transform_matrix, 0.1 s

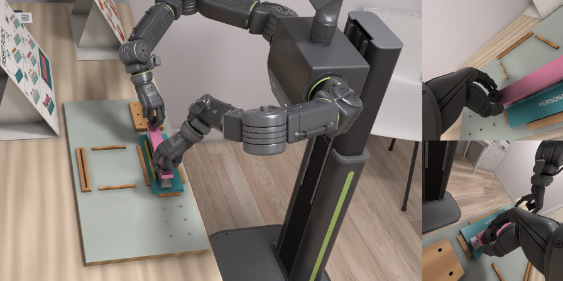R 464 -106 103, 0 -2 -100, -40 92 -2, 34, tips 13 16 105, 20 63 106, 6 62 105, -8 34 56, -18 33 50. L 464 101 102, -1 -1 -100, -99 -17 1, 33, tips 13 -16 104, 20 -62 105, 6 -62 105, -8 -34 55, -18 -33 50. Base. Camera 827 1305 1208, -29 -73 -62, -96 26 14
right matrix: -0.917 -0.399 0.001 0.464 -0.399 0.917 -0.016 -0.106 0.006 -0.015 -1.000 0.103; gripper: 0.034; thumb: 0.013 0.016 0.105; index: 0.020 0.063 0.106; middle: 0.006 0.062 0.105; ring: -0.008 0.034 0.056; little: -0.018 0.033 0.050
left matrix: 0.172 -0.985 -0.012 0.464 -0.985 -0.171 -0.014 0.101 0.012 0.014 -1.000 0.102; gripper: 0.033; thumb: 0.013 -0.016 0.104; index: 0.020 -0.062 0.105; middle: 0.006 -0.062 0.105; ring: -0.008 -0.034 0.055; little: -0.018 -0.033 0.050
base: 0.000 0.000 0.000

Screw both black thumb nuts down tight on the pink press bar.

right matrix: -0.545 -0.839 0.003 0.462 -0.839 0.545 -0.002 -0.105 0.000 -0.003 -1.000 0.104; middle: 0.005 0.063 0.105; ring: -0.008 0.033 0.056; little: -0.017 0.033 0.050
left matrix: 0.680 -0.733 0.001 0.463 -0.733 -0.680 -0.002 0.101 0.002 0.000 -1.000 0.104; thumb: 0.012 -0.016 0.104
